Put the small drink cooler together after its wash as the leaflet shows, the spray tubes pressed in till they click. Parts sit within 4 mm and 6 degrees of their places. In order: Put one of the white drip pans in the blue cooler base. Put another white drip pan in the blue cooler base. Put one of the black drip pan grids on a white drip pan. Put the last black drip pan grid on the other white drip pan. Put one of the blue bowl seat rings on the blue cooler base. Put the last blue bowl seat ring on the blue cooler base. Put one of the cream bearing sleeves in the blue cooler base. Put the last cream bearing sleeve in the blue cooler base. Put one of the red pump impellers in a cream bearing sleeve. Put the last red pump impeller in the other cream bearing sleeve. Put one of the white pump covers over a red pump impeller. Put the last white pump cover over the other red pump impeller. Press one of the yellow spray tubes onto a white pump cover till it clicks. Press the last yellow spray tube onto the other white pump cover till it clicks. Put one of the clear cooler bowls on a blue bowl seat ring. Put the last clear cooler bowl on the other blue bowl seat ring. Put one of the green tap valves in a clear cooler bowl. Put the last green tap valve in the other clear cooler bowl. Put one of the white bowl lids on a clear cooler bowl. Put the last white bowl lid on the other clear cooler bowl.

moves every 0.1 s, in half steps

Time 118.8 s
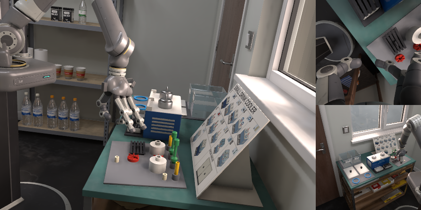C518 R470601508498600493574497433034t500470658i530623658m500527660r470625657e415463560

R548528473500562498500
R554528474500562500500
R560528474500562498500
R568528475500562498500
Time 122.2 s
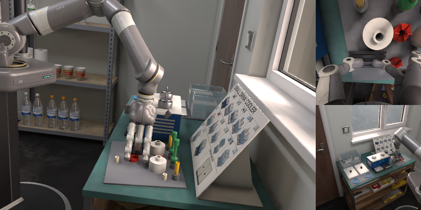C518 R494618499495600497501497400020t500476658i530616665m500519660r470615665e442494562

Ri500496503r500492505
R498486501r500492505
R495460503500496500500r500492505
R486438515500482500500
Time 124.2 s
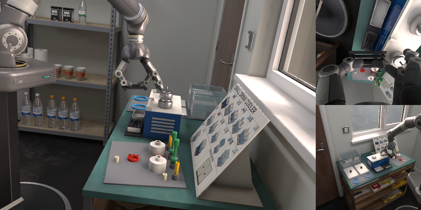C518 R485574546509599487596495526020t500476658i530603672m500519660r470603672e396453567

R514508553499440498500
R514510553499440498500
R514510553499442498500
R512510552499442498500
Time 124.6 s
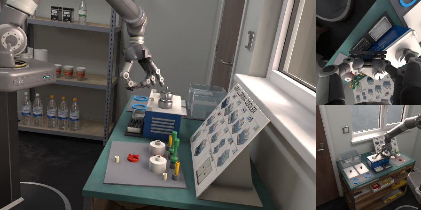C518 R488576558515598491574494567020t500476658i530603672m500519660r470603672e395452566

R512510552499440496500
R510510552501440496500
R508510551501442496500
R506512549501444496500
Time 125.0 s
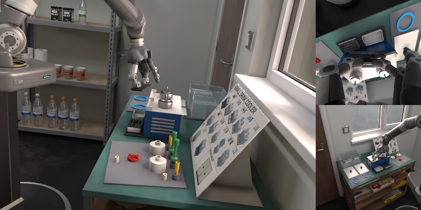C518 R490578570520598499536493593020t500476658i530603672m500519660r470603672e396452563

R503514546500448498500e509502498
R502528535500460498500
R501552523500474498500
R500578508500488498500
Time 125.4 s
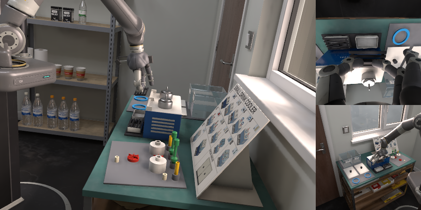C518 R491587577521598504510493599020t500476658i530603672m500519660r470603672e401454564

R500598502
R498594500
R498570500500500500500
R499540498
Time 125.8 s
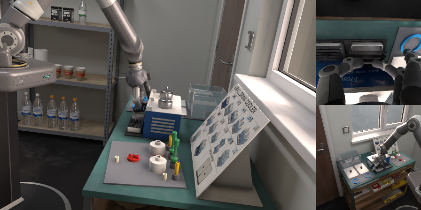C518 R491604577521598504509494599020t500476658i530603672m500519660r470603672e412462566

R498518500
R500506500
R500502500
hold
hold
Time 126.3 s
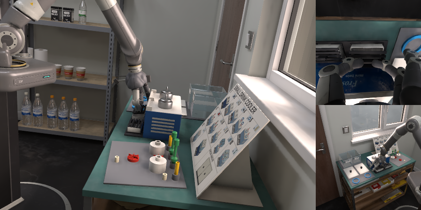C518 R490607577521598505509493599020t500476658i530603672m500519660r470603672e414463566

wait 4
R500506500500498500500
R500512502
R500512502
R500508502
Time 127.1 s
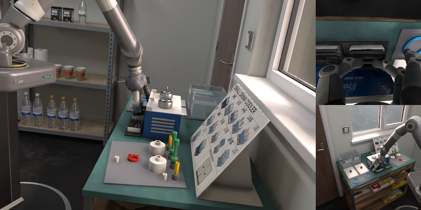C518 R490609577521598505508493599020t500476658i530603672m500519660r470603672e415464566

R500504498
R499502494
R499502496
R499504498
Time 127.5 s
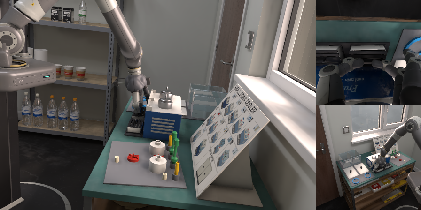C518 R490610577521598505508493599020t500476658i530603672m500519660r470603672e416464566

R496502499
R494500501
hold
R500502500
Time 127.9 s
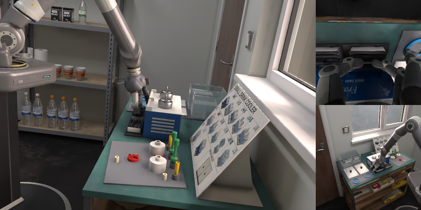C518 R489610577521598505508493599020t500476658i530603672m500519660r470603672e415464566

R502504500
R504506501
R504508501498500500500
R504508501494500501500
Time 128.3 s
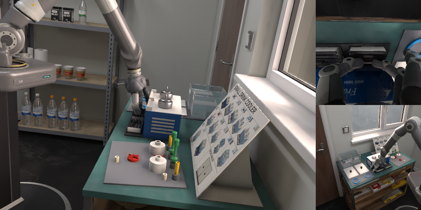C518 R490611577521598504508494599020t500476658i530603672m500519660r470603672e416465566

R503504503494500501500
R501504502496500499500
R500504500498500500500
hold
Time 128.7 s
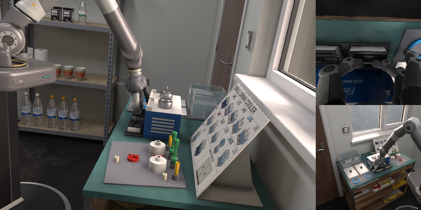C518 R491611577521598501508497600020t500476658i530603672m500519659r470603672e416466570

hold
R498486500502500499500
R498472500505498497500e483482484
R499474498504498499500e487486486
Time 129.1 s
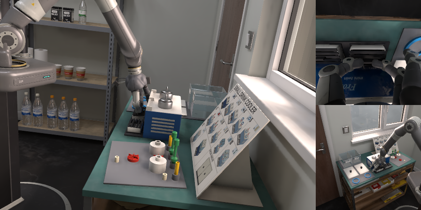C518 R491608577522597503508495600020t500476658i530603672m500519660r470603672e414464568

R500488500e493494494
Re498498500
hold
hold
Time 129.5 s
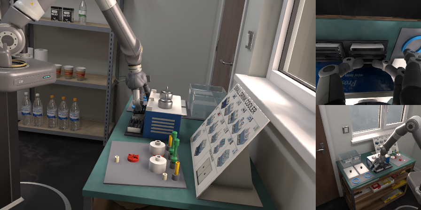C518 R491607577522598504508494600020t500476658i530603672m500519660r470603672e413463567

hold
hold
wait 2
R500502502500502500500
R501506502498504500500
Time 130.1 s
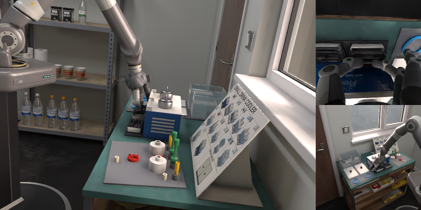C518 R491607578522598504508494600020t500476658i530603672m500519660r470603672e413463568

R501508502
R500508502
R500508500
R500506498
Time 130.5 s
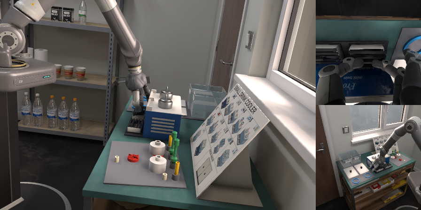C518 R491609578522598503509495599020t500476658i530603672m500519660r470603672e414464569

R499504496
R498502493
R499502496
R500504498
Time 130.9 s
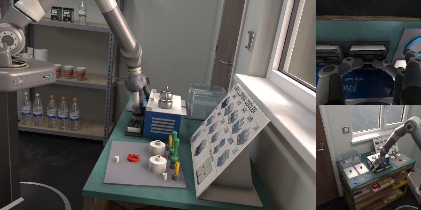C518 R491610577522597503509495599020t500476658i530603672m500519660r470603672e415465569

R498502501
R494500501
hold
R498500500
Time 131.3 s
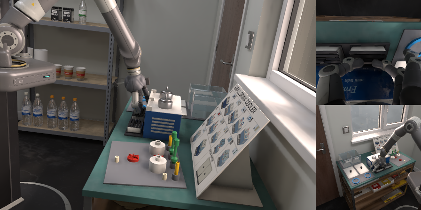C518 R490610577522597503509495599020t500476658i530603672m500519660r470603672e415465569

R501504502
R501506502
R504508501498500501500
R504506501494500501500
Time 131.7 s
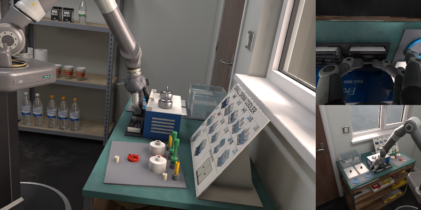C518 R490611577522598502509496599020t500476658i530603672m500519660r470603672e415466570

R504504501494502501500t500503498m500497499
R502502500496500499500
R500500498498500500500
hold
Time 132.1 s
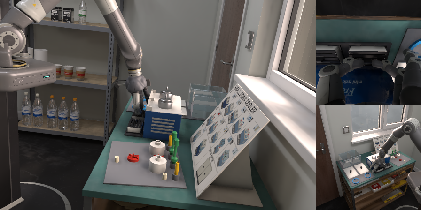C518 R491612577522598499510499600020t500476657i530603672m500519660r470603672e415467573

hold
Rt500502499m500497499
R500498500t500501500m500499500
Rt500499500m500501500
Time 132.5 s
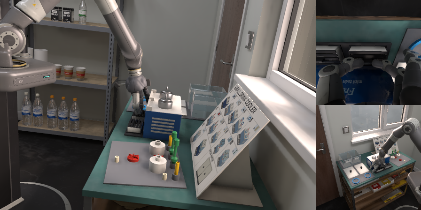C518 R491612577522598499510499600021t500476658i530603672m500520660r470603672e415467573

Rt500498500m500502500
Rt500496500m500503500
Rt500495500m500504500
Rt500497500i500505497m500505500r500505497
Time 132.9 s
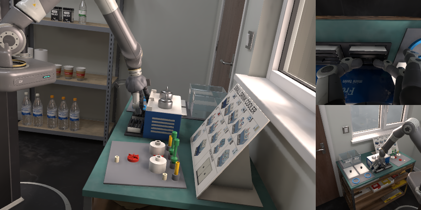C518 R491612577522598498510499600028t500472657i530603672m500523661r470603672e415467573

Rt500499500i500513492r500513492
R500496500i500516489r500515490
R499474504i500513490r500514490
R499452512500500502500i500509493r500509492
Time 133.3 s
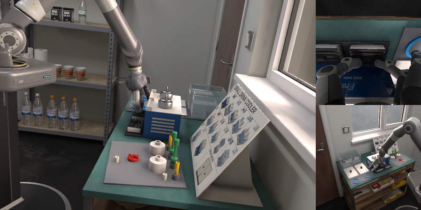C518 R491608578522598499510499600032t500471657i530620661m500526661r470620661e414465573

R497452536501498506500i500506495r500506495
R498464559502498509500
R499478562502498509500r500505496e491506529
R498488551500500508500r500502498e498510526
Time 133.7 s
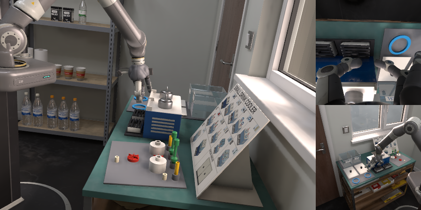C518 R490601590516599500509499600032t500471657i530624657m500526661r470624658e409464576

R499496531e503506513
Rr500502498e501502502
hold
hold
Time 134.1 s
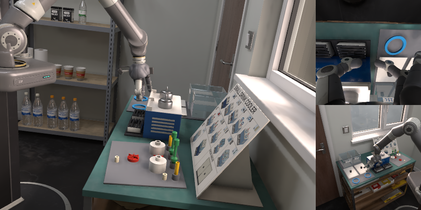C518 R490600592515599499509499600032t500471657i530624657m500526661r470623659e410465578

Rt500500501
Rt500493508m500507506
Rt500476518m500527517
Rt500455519m500549518
Rt500446510m500553509
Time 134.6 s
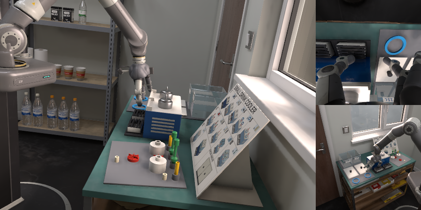C518 R490600592515599499509499600102t500440678i530624657m500565680r470623659e410465578

Rt500463503
Rt500478498m500517498
Rt500491498
Rt500496498
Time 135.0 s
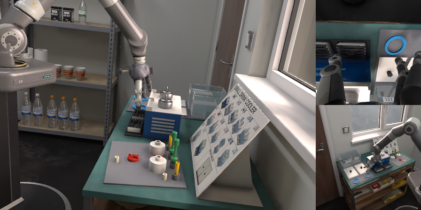C518 R490600592515599499509499600152t500409677i530624657m500591678r470623659e410465578

R500498502t500502499m500496500r500502498
R500498508501498502500t500511499m500488500
R500496516
R498496524501500504500t500510499m500490499
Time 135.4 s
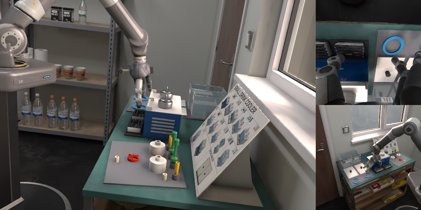C518 R490600595513599500508499600137t500419676i530624657m500579679r470622659e410465578

R498498533501500506500t500508499m500490499
R499502537501498506500t500507500m500489500
R498506541501498506500t500506500m500488500
R498510543501500506500t500507500m500488500
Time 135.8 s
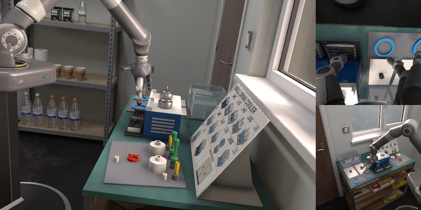C518 R490600602509600501507499600118t500426676i530624657m500567678r470622660e411467581

R497514545501500506500t500507500m500488500
R500518543501498506500t500508500m500488500
R500520541503498505500t500508500m500488500e513524524
R499518537503500505500t500509500m500488500
